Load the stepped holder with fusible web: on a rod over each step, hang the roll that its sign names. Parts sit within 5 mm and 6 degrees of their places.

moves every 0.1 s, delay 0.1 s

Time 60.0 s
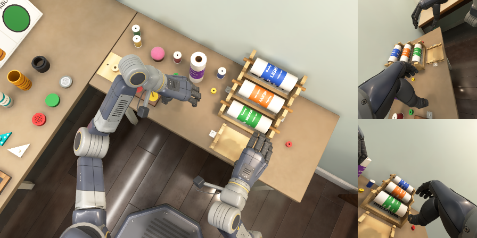C576 R556724288535574557536433565062t515508624i521585626m504585625r488586621l473587609e559769211 L502732325505600499400506506079t515500624i521407625m504406625r488406621l473405607e432733291

hold
hold
hold
hold
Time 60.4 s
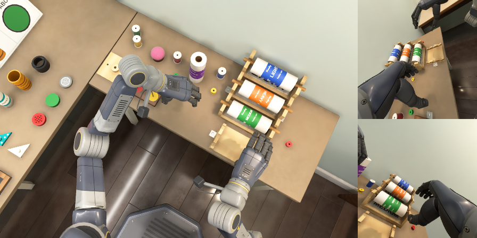C576 R556724288535574557536433565062t515508624i521585626m504585625r488586621l473587609e559769211 L502732325505600499400506506079t515500624i521407625m504406625r488406621l473405607e432733291

hold
hold
hold
hold
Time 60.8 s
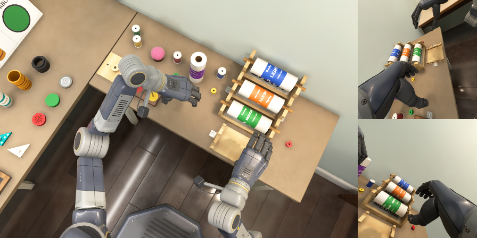C576 R556724288535574557536433565062t515508624i521585626m504585625r488586621l473587609e559769211 L502732325505600499400506506079t515500624i521407625m504406625r488406621l473405607e432733291

hold
hold
hold
hold
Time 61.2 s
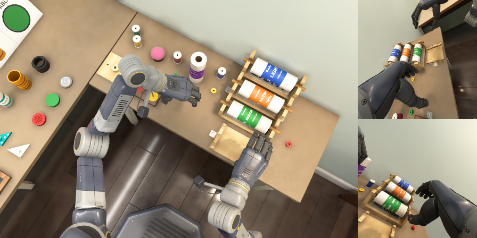C576 R556724288535574557536433565062t515508624i521585626m504585625r488586621l473587609e559769211 L502732325505600499400506506079t515500624i521407625m504406625r488406621l473405607e432733291

hold
hold
hold
hold
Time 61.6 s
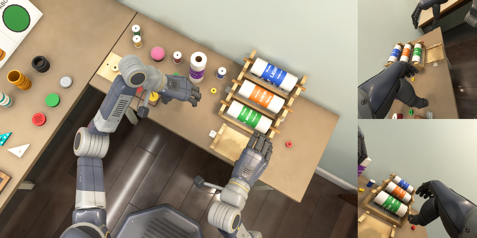C576 R556724288535574557536433565062t515508624i521585626m504585625r488586621l473587609e559769211 L502732325505600499400506506079t515500624i521407625m504406625r488406621l473405607e432733291

hold
hold
hold
hold
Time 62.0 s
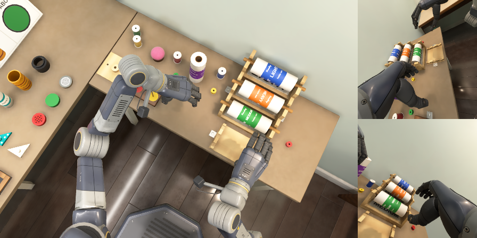C576 R556724288535574557536433565062t515508624i521585626m504585625r488586621l473587609e559769211 L502732325505600499400506506079t515500624i521407625m504406625r488406621l473405607e432733291

hold
hold
hold
hold
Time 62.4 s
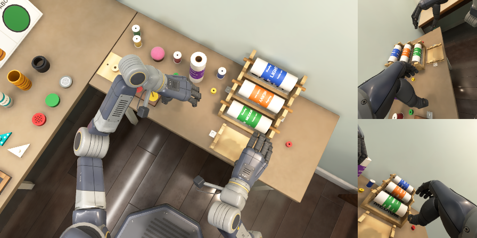C576 R556724288535574557536433565062t515508624i521585626m504585625r488586621l473587609e559769211 L502732325505600499400506506079t515500624i521407625m504406625r488406621l473405607e432733291

done
